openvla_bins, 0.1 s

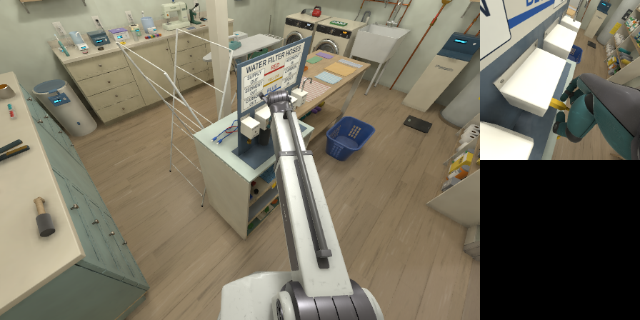R 154 -163 923, -32 55 77, 77 -33 55, 3, tips 11 32 105, 18 67 105, 7 33 73, -8 29 66, -17 30 58. Base. Head 0 49. Camera 1682, 0 -66 -75

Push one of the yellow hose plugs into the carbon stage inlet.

131 131 127 128 124 125 24 129 127 128 128 129 128 128 128 131 128 128 131 128 128 130 128 128 128 128 128
